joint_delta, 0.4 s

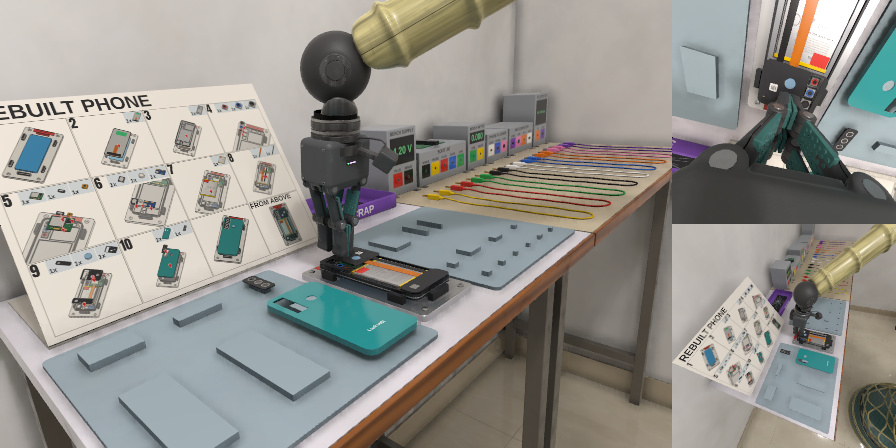R joints 137 22 37 94 -48 -61 44, 806 -125 924, 10 0 -99, 2 100 0, 0. Torso joints 443. Camera 370 319 1140, 67 -69 -29, -73 -68 -7

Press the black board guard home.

R496497490511487528510501
